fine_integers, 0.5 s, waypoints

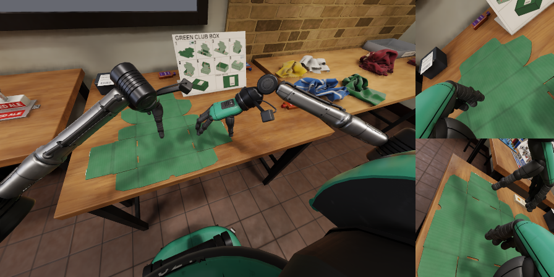R 432 -181 115, 3 11 -99, 31 94 11, 96, tips 15 -12 123, 21 106 124, 4 106 125, -13 107 122, -28 104 102. L 511 -2 145, 0 0 -100, -100 0 0, 96, tips 15 12 123, 21 -106 124, 4 -106 125, -13 -107 122, -28 -104 102. Base. Head -20 43. Camera 139 -28 488, 58 -25 -78, -34 -94 5
43166,-18125,11498,4893,30880,1781,9600,1495,-1205,12306,2111,10567,12423,396,10634,12532,-1253,10670,12162,-2815,10437,10222,51091,-162,14501,22190,-22191,-33,9600,1511,1202,12308,2107,-10570,12422,400,-10624,12529,-1251,-10687,12156,-2813,-10444,10218,0,0,0,-3470,7551

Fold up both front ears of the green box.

43259,-18173,6791,4906,30895,1789,9600,1492,-1200,12307,2113,10562,12425,393,10631,12533,-1256,10666,12164,-2816,10434,10224,51205,-187,9846,22196,-22174,-43,9600,1511,1202,12308,2107,-10570,12422,400,-10624,12529,-1251,-10687,12156,-2813,-10444,10218,12,-6,0,-3470,7553
